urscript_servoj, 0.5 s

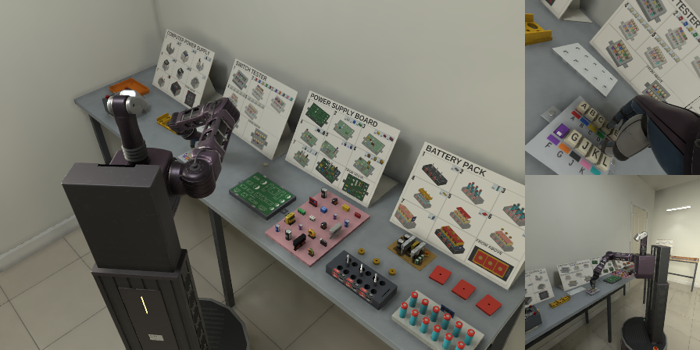R joints 99 9 -120 83 74 -76 120, 554 -15 51, -9 8 -99, 76 -64 -12, 12, tips 13 22 104, 13 56 105, 5 37 62, -8 34 55, -18 33 50. Torso joints 590. Base. Camera -971 -541 1210, 76 13 -64, 12 -99 -6
servoj([1.7216, 0.1552, -2.0979, 1.4567, 1.2901, -1.3194, 2.0984])
rq_move(218)
set_thumb([0.013, 0.022, 0.104])
set_index([0.013, 0.056, 0.105])
set_middle([0.005, 0.037, 0.062])
set_ring([-0.008, 0.034, 0.055])
set_little([-0.018, 0.033, 0.050])
set_torso([0.590])
set_base([0.000, 0.000, 0.0000])

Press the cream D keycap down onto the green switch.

servoj([1.7087, 0.1401, -2.1276, 1.4350, 1.3015, -1.2882, 2.0978])
rq_move(212)
set_index([0.012, 0.059, 0.106])
set_little([-0.017, 0.033, 0.050])
set_base([0.000, 0.000, 0.0002])
